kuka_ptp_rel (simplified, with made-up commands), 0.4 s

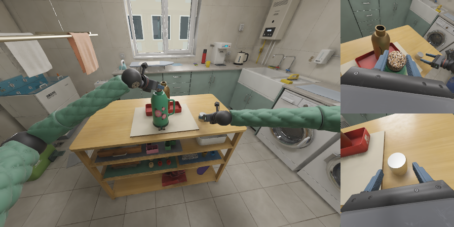R joints 99 69 -119 122 -161 46 85, 781 -367 63, 83 7 -56, 8 -100 0, 80. L joints 70 34 -59 114 51 -60 -148, 818 -38 300, 64 -61 -48, -69 -73 0, 46. Torso joints 645. Base. Head -8 35. Camera 150 -15 570, 81 -11 -58, -14 -99 0

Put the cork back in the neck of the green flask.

R: PTP_REL {A1 -0.01, A2 -0.16, A3 0.01, A4 -0.23, A5 0.20, A6 -0.09, A7 -0.08}
L: PTP_REL {A1 -0.70, A2 -0.17, A3 -1.22, A4 -0.71, A5 -0.23, A6 0.05, A7 -0.39}
L: GRIP(36.1)
